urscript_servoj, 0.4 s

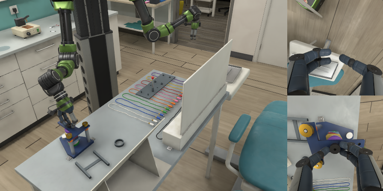R joints 32 14 93 31 -82 130, 541 -441 135, -1 0 -100, -93 -36 1, 25, tips 0 -23 145, 12 19 146, -12 18 146. L joints 74 13 102 -30 -89 -134, 162 709 181, 0 0 -100, -60 80 -1, 17, tips 0 18 130, 12 -17 131, -12 -16 130. Torso joints 756. Base. Camera 1532 -634 909, -71 44 -55, 55 84 -3
servoj([0.5558, 0.2457, 1.6267, 0.5349, -1.4343, 2.2681]) # right
rq_move(205) # right
set_thumb([0.000, -0.023, 0.145]) # right
set_index([0.012, 0.019, 0.146]) # right
set_middle([-0.012, 0.018, 0.146]) # right
servoj([1.2950, 0.2328, 1.7827, -0.5304, -1.5505, -2.3412]) # left
rq_move(220) # left
set_thumb([0.000, 0.018, 0.130]) # left
set_index([0.012, -0.017, 0.131]) # left
set_middle([-0.012, -0.016, 0.130]) # left
set_torso([0.756])
set_base([0.000, 0.000, 0.0000])

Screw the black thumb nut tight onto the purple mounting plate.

servoj([0.5840, 0.4042, 1.3945, 0.7235, -1.9137, 1.5201]) # right
rq_move(218) # right
set_thumb([0.000, -0.019, 0.145]) # right
set_index([0.012, 0.016, 0.147]) # right
set_middle([-0.012, 0.016, 0.147]) # right
set_thumb([0.000, 0.017, 0.130]) # left
set_index([0.012, -0.018, 0.131]) # left
set_base([0.000, 0.000, -0.0001])
